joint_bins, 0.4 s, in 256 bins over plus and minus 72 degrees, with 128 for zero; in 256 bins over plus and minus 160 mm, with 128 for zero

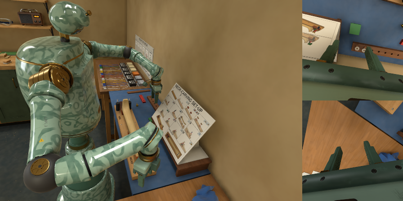R joints 26 68 -25 108 111 -119 100, 380 -428 1079, 0 -1 -100, 56 83 0, 53. L joints 84 36 -96 88 111 -93 93, 494 189 1061, 2 -1 -100, -20 98 -1, 64. Torso joints 490. Base. Camera 313 -816 1656, 13 85 -51, 99 -11 8

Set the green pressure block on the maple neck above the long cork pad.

128 128 128 128 128 128 128 123 116 125 128 117 118 138 121 148 128 128 128 128
